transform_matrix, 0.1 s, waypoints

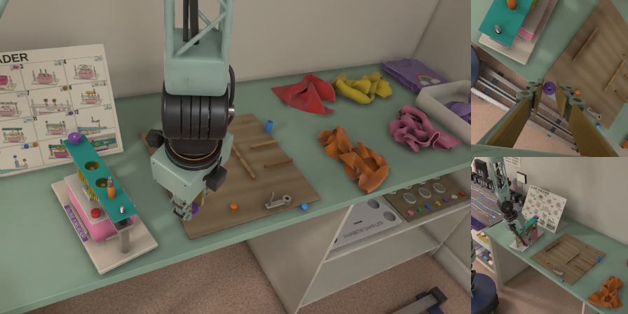R 579 -92 152, 30 11 -95, 94 -18 28, 29. Base. Camera 78 -310 780, 72 20 -66, 39 -91 14
matrix: 0.139 0.944 0.301 0.579 0.978 -0.178 0.106 -0.092 0.153 0.279 -0.948 0.152; gripper: 0.029
base: 0.000 0.000 0.000

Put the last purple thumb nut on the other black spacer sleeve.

matrix: 0.049 0.970 0.240 0.565 0.998 -0.058 0.029 -0.072 0.042 0.238 -0.970 0.172; gripper: 0.001
